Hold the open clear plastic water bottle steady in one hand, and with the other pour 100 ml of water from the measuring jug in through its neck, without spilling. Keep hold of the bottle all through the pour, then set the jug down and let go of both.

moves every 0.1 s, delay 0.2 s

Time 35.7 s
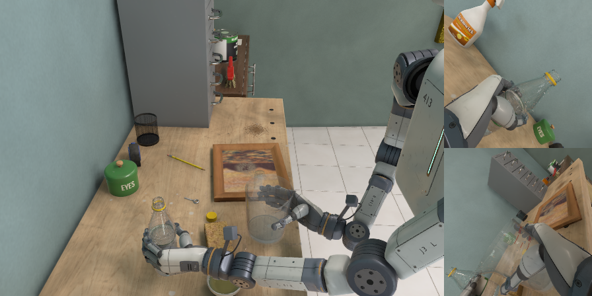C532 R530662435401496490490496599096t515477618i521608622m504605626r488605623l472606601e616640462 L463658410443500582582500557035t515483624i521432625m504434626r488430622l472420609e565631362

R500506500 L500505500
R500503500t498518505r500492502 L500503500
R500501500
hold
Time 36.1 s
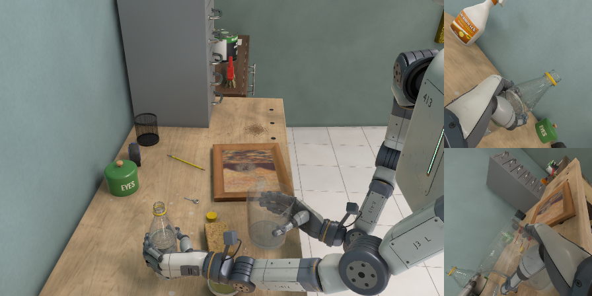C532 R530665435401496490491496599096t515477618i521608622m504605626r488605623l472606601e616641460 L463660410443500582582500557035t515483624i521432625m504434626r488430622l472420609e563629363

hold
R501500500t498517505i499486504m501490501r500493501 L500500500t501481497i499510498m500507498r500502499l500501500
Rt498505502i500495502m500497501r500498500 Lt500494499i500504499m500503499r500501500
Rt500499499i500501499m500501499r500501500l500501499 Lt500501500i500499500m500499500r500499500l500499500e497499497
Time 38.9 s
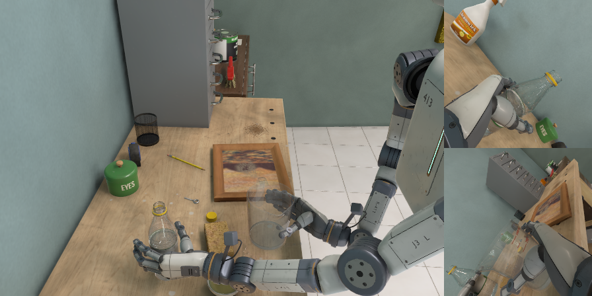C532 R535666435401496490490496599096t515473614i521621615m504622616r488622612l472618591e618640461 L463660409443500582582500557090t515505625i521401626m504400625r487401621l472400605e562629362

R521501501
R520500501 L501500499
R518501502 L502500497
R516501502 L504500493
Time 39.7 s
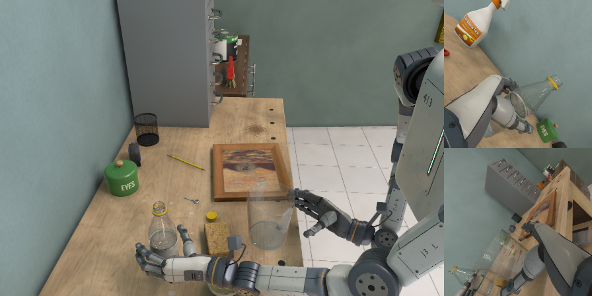C532 R549666435401496490490496599096t515473614i521621615m504622616r488622612l472618591e626638463 L467660404443500582582500557090t515505625i521401626m504400625r487401621l472400605e568633355

L516495476
L513496480
L509497486
L506499492
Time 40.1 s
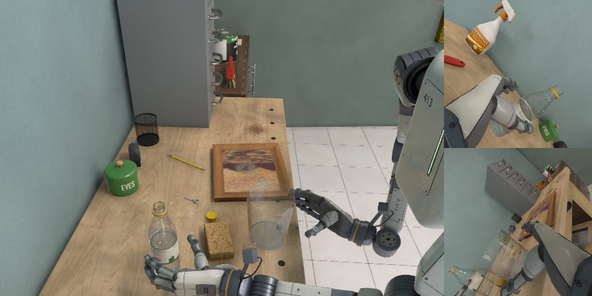C532 R549666435401496490490496599096t515473614i521621615m504622616r488622612l472618591e627638463 L473658394443501582582500557090t515505625i521401626m504400625r487401621l472400605e578637345

hold
L500499499
hold
hold
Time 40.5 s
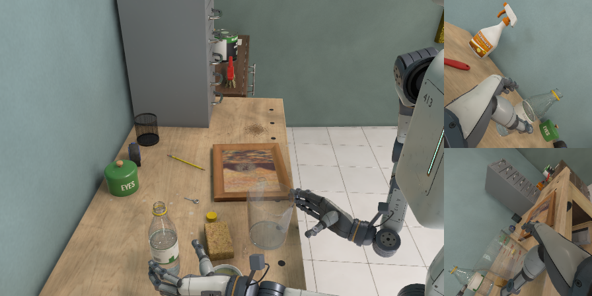C532 R549666436401496490490496599096t515473614i521621615m504622616r488622612l472618591e627638463 L475657392444500583583500556090t515505625i521401626m504400625r487401621l472400605e580637343

L500500500
hold
hold
hold
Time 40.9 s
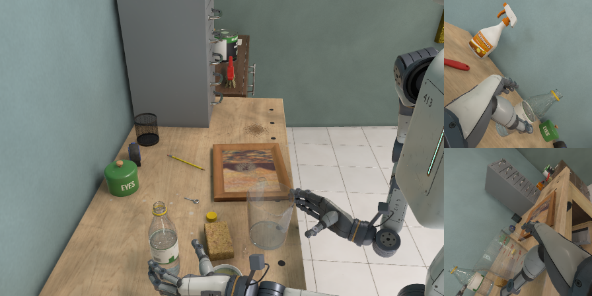C532 R549666435401496490490496599096t515473614i521621615m504622616r488622612l472618591e627638463 L475657392444500583583500556090t515505625i521401626m504400625r487401621l472400605e580637343

hold
hold
hold
hold
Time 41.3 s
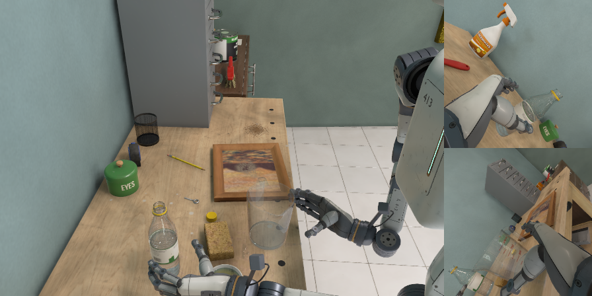C532 R549666435401496490490496599096t515473614i521621615m504622616r488622612l472618591e627638463 L475657392444500583583500556090t515505625i521401626m504400625r487401621l472400605e580637343

hold
hold
hold
hold
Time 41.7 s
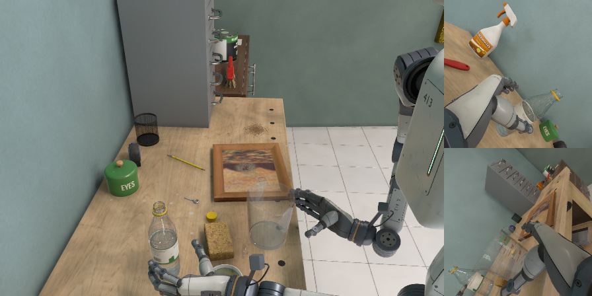C532 R549666435401496490490496599096t515473614i521621615m504622616r488622612l472618591e627638463 L475657392444500583583500556090t515505625i521401626m504400625r487401621l472400605e580637343

hold
hold
hold
hold
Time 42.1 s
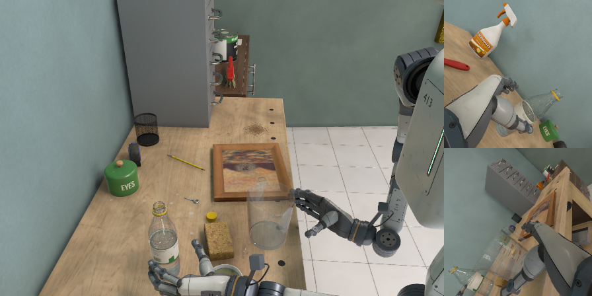C532 R549666436401496490490496599096t515473614i521621615m504622616r488622612l472618591e627638463 L475657392444500583583500556090t515505625i521401626m504400625r487401621l472400605e580637343

done
